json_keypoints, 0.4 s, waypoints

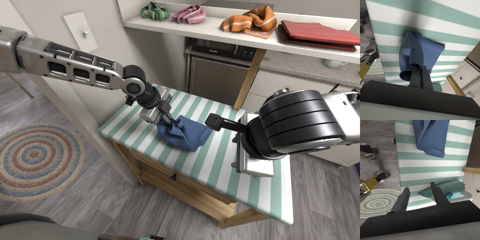R 304 -109 1037, 32 -2 -95, 94 -5 32, 54. L 441 99 970, 20 -37 -91, 91 -29 31, 5. Base. Head 9 49. Camera 117 12 1353, 65 10 -75, 15 -99 0
{"right": {"points": [264.9, -107.0, 1150.3, 268.9, -107.6, 1024.8, 338.5, -111.1, 1048.7]}, "left": {"points": [418.0, 142.8, 1079.2, 452.6, 95.2, 973.9, 430.2, 102.3, 966.3]}, "base": [0.0, 0.0, 0.000], "head": [0.149, 0.850]}

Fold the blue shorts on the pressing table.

{"right": {"points": [264.9, -107.1, 1150.0, 268.9, -107.7, 1024.6, 338.5, -111.2, 1048.4]}, "left": {"points": [468.2, 126.7, 1070.3, 480.6, 85.9, 957.7, 461.7, 92.0, 955.2]}, "head": [0.149, 0.849]}
